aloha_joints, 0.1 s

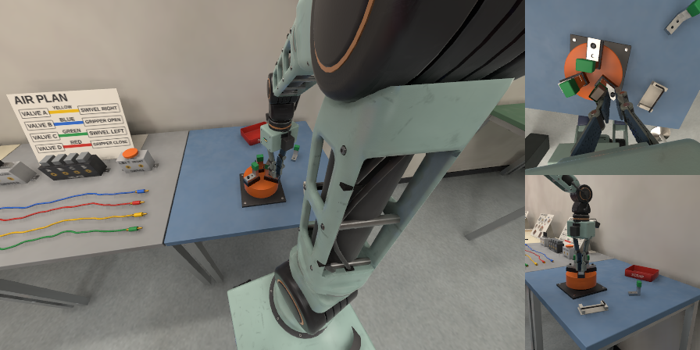R joints -11 3 -24 121 1 57 -28, 384 -80 944, 0 0 -100, 24 -97 0, 13. Torso joints 255. Base. Camera -5 109 1390, 64 -22 -74, -33 -94 0
[-0.187, 0.052, -0.418, 2.105, 0.022, 0.989, -0.489, 0.10, 0.255, 0.000, 0.000, 0.000]

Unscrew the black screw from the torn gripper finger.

[-0.178, 0.051, -0.408, 2.106, 0.021, 0.988, -0.680, 0.00, 0.255, 0.000, 0.000, 0.000]
